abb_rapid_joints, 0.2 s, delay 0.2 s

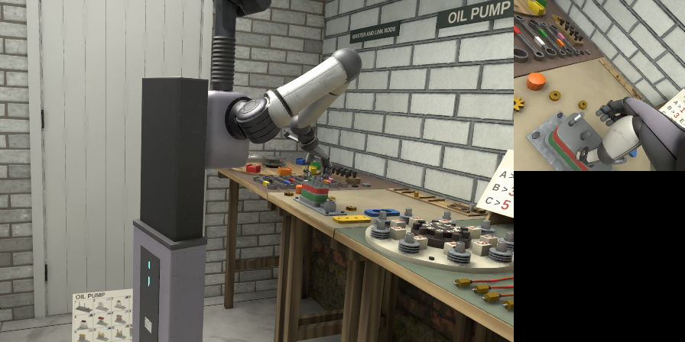R joints 132 24 45 129 -117 -56 126, 440 -13 955, 2 13 -99, 98 -20 -1, 58, tips 12 4 104, 18 75 105, 3 75 106, -11 75 103. Torso joints 776. Base. Camera -648 -1105 1203, 60 79 -16, 80 -60 6
MoveAbsJ [131.5,23.9,45.4,128.8,-116.7,-56.1,125.7], vmax, fine, tool0;
g_MoveTo 58.4;
Set_thumb [12.4,3.7,104.2];
Set_index [18.1,74.7,105.5];
Set_middle [3.3,74.8,105.6];
Set_ring [-10.6,75.1,102.6];
Set_torso [775.9];
Set_base [0.0,0.0,0.0];

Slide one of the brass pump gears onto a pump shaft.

MoveAbsJ [140.5,38.2,35.7,126.7,-112.3,-41.5,91.9], vmax, fine, tool0;
g_MoveTo 58.6;
Set_index [18.0,74.5,105.5];
Set_middle [3.3,75.1,105.6];
Set_ring [-10.7,75.5,102.6];
